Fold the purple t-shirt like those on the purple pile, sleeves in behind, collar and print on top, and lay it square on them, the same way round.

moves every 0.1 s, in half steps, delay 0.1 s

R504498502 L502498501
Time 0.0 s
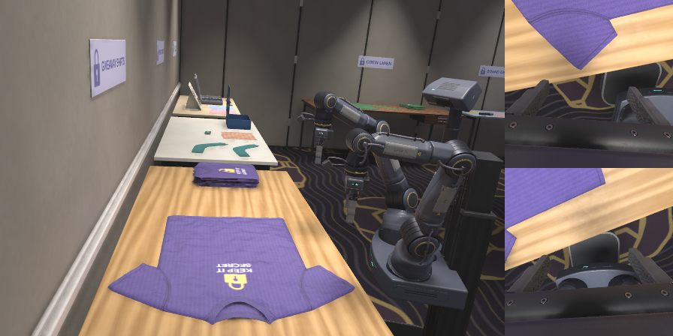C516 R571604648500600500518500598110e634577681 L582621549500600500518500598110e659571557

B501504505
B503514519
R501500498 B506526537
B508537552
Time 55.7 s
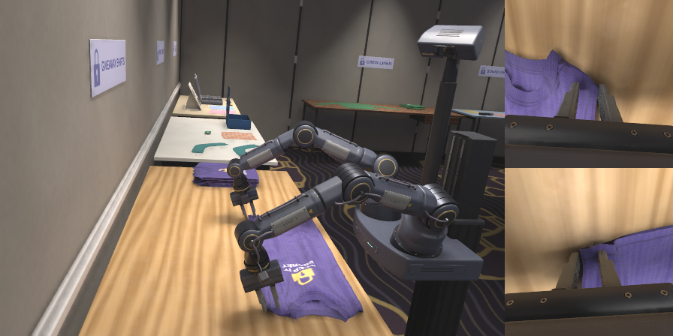C516 R509675660535594503593465510026e556579653 L524675504534594504407535490026e572584517

R487460499 L487458499
R487458499500500500508 L489458500500500500508
R487460499 L489460500
R490462498 L488462497
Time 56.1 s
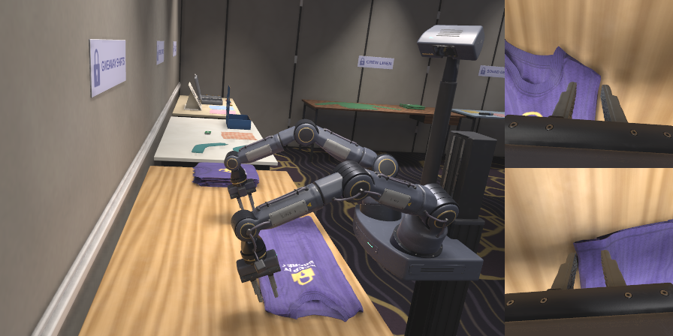C516 R506666659534594503593466510034e557578653 L521667503534594504407535490034e572583518

R496478498 L494476499
R500492500
hold
hold
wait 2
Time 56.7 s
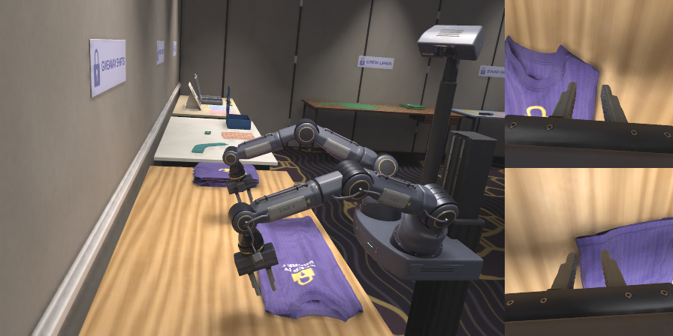C516 R505664659534594503593465510034e557577652 L520664503534594504407535490034e572583519

L504500500
hold
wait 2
R502498501 B499496500
B497484500
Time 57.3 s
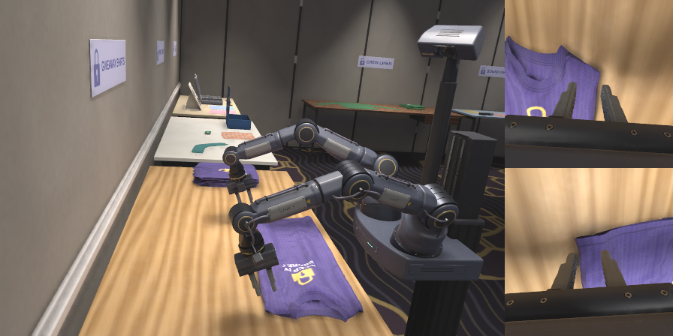C516 R505664659534594503593465510034e557577652 L520664503534594504407535490034e572583519

B495469500
B492457500
B491451500
B491450500
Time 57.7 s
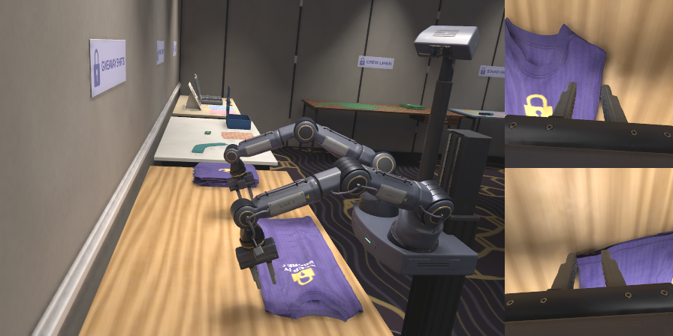C516 R505664671535594503593465510034e558577665 L520664515534594504407535490034e573583531

B493459500
B495473500
hold
hold
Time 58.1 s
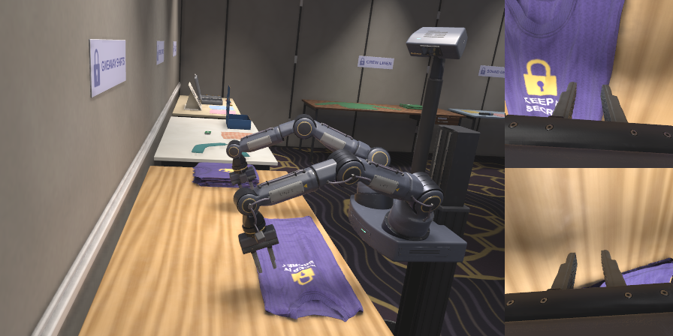C516 R507664691535594503593465510034e559577683 L522664535534594504407535490034e574583550

hold
hold
hold
hold
